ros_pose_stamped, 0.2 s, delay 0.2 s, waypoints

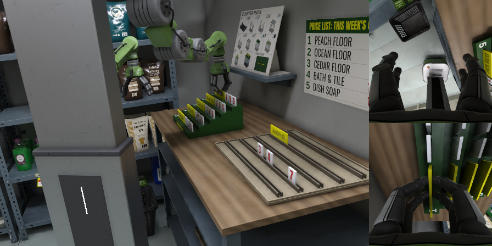R 654 -349 154, 1 -2 -100, -44 90 -2, 0, tips 19 -8 145, 18 8 146, -18 8 146, -18 -8 146. L 640 102 167, 0 0 -100, 0 -100 0, 126, tips 18 74 147, 18 -74 147, -18 -74 147, -18 74 147. Base. Camera -892 -499 503, 93 22 -31, 20 -98 -9
right_pose: {position: {x: 0.6535, y: -0.3492, z: 0.1540}, orientation: {x: -0.225, y: 0.974, z: -0.013, w: 0.001}}
right_gripper: {position: 0.0001}
right_thumb: {thumb_x: 0.0185, thumb_y: -0.0082, thumb_z: 0.1455}
right_index: {index_x: 0.0184, index_y: 0.0079, index_z: 0.1459}
right_middle: {middle_x: -0.0184, middle_y: 0.0079, middle_z: 0.1459}
right_ring: {ring_x: -0.0184, ring_y: -0.0080, ring_z: 0.1459}
left_pose: {position: {x: 0.6397, y: 0.1025, z: 0.1671}, orientation: {x: -1.000, y: 0.000, z: 0.001, w: 0.001}}
left_gripper: {position: 0.1261}
left_thumb: {thumb_x: 0.0184, thumb_y: 0.0740, thumb_z: 0.1466}
left_index: {index_x: 0.0184, index_y: -0.0741, index_z: 0.1465}
left_middle: {middle_x: -0.0184, middle_y: -0.0741, middle_z: 0.1465}
left_ring: {ring_x: -0.0184, ring_y: 0.0741, ring_z: 0.1465}
base: {forward: 0.0000, left: 0.0000, turn_left: 0.000}

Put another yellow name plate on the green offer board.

right_pose: {position: {x: 0.6535, y: -0.3492, z: 0.1540}, orientation: {x: -0.219, y: 0.976, z: -0.009, w: 0.000}}
right_gripper: {position: 0.0043}
right_thumb: {thumb_x: 0.0185, thumb_y: -0.0111, thumb_z: 0.1456}
right_index: {index_x: 0.0184, index_y: 0.0104, index_z: 0.1462}
right_middle: {middle_x: -0.0184, middle_y: 0.0104, middle_z: 0.1463}
right_ring: {ring_x: -0.0184, ring_y: -0.0105, ring_z: 0.1462}
left_pose: {position: {x: 0.6394, y: 0.1025, z: 0.1677}, orientation: {x: -1.000, y: 0.000, z: 0.000, w: 0.001}}
